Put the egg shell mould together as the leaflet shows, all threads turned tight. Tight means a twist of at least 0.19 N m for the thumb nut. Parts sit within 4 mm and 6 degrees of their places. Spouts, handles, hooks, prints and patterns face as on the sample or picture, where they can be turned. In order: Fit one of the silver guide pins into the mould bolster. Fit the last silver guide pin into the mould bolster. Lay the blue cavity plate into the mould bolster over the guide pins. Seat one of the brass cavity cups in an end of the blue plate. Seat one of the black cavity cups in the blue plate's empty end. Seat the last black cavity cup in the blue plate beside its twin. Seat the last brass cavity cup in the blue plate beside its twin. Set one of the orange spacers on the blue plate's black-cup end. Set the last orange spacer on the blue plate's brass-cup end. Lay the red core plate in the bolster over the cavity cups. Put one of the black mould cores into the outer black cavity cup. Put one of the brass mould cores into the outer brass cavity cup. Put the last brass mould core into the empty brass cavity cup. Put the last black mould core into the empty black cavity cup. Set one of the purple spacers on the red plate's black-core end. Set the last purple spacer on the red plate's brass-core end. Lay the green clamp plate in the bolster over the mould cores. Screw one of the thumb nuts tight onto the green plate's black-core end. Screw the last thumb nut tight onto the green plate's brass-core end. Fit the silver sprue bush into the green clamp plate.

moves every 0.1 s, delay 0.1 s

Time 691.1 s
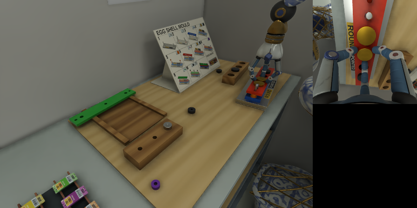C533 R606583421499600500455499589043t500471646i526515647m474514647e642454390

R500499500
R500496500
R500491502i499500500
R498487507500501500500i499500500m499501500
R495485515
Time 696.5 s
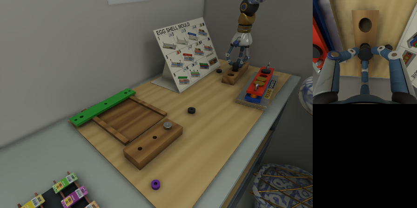C533 R597578463499600501465499594033t500476646i522513646m479512646e631464407

R512481481500514500500
R516487475500516500500
R517492473499516499500
R517496472499517499500
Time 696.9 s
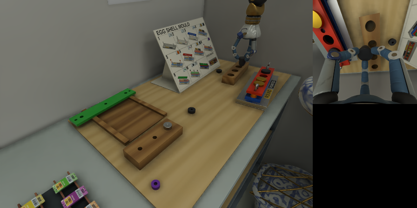C533 R601571456499600501483499599033t500476646i522513646m479512646e636459400

R518498472500517500500
R518499472500516500500
R518500472499516499500
R515500475499515499500
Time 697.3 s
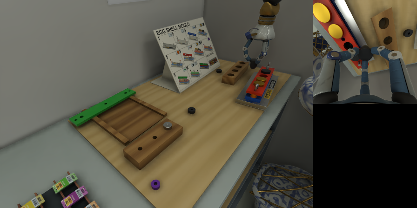C533 R609570443499600501509499600033t500476646i522513646m479512646e644454393

R513500480500512500500
R510501485500508500500
R506501491500505500500
R502500496499503499500
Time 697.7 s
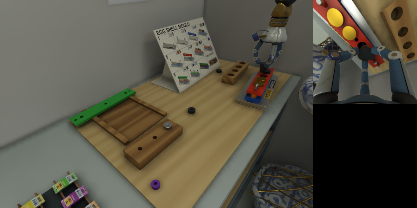C533 R615571433499600501528499596033t500476646i522513646m479512646e651451388

R501499498
hold
hold
hold
